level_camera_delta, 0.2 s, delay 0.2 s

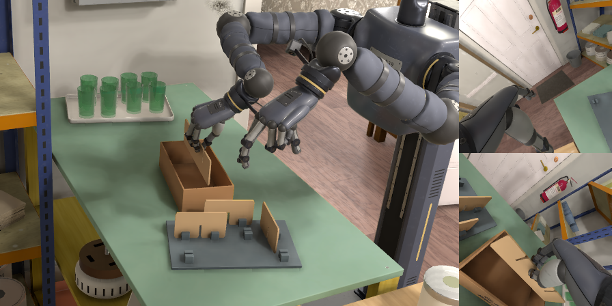R 3 833 1618, -18 95 25, -93 -8 -37, 0, tips 15 40 124, 23 54 125, 7 54 125, -10 43 56, -22 42 51. L 133 617 1189, 0 100 0, 86 0 51, 96, tips 15 12 123, 23 -106 124, 6 -106 125, -10 -40 67, -22 -39 60. Base. Camera 1771, 4 46 89, 100 -9 0

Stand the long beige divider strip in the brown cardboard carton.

R501540500501499501500t500513495i499493497m499494496r500499500l501499501 L500500500t500500500i500500500r500500500l500500500 B500500500
